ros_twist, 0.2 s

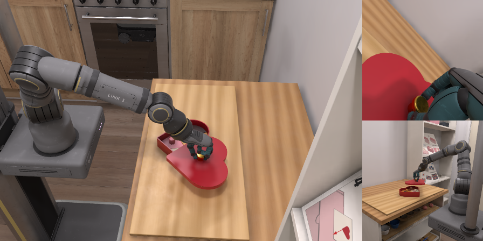R 542 -115 102, 0 0 -100, 100 -7 0, 6, tips 13 27 104, 13 54 105, 6 37 53. Base. Camera 527 -765 860, -4 72 -69, 100 6 0

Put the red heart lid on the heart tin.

twist: {linear: {x: -0.078, y: 0.199, z: -0.017}, angular: {x: 0.00, y: 0.00, z: 0.00}}
gripper: {position: 0.000}
thumb: {thumb_x: 0.000, thumb_y: 0.000, thumb_z: 0.000}
index: {index_x: 0.000, index_y: 0.000, index_z: 0.000}
middle: {middle_x: 0.000, middle_y: 0.000, middle_z: 0.000}
cmd_vel: {linear: {x: 0.000, y: 0.000}, angular: {z: 0.00}}
